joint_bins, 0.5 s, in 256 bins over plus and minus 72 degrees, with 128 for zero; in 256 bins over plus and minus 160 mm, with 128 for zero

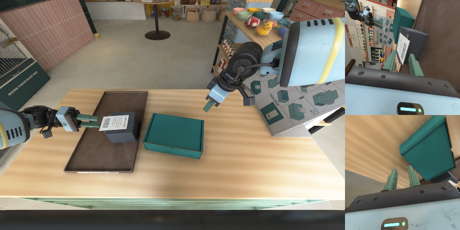R joints 143 33 -124 102 -74 53 7, 547 -142 173, 16 20 -97, -79 62 0, 28. L joints 100 59 -105 65 -3 75 -29, 527 328 93, 7 -97 -24, -2 24 -97, 35. Torso joints 391. Base. Head 0 50. Camera 197 0 539, 64 0 -77, 0 -100 0

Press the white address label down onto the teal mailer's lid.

128 128 128 128 128 128 128 65 126 126 129 130 129 124 127 82 128 128 128 128 128 128
